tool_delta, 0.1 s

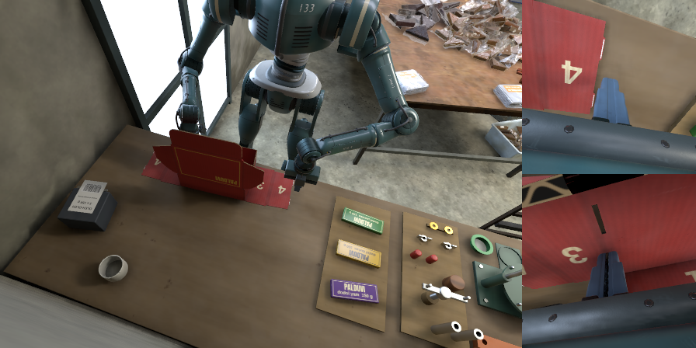R -223 860 600, -11 88 -47, 97 0 -23, 2. L 186 842 519, 1 100 -2, 97 -1 -24, 0. Base. Camera 878, 5 83 56, 100 -6 0

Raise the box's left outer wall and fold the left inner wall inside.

R506501510499502501498 L502496519500500500501 B500500500
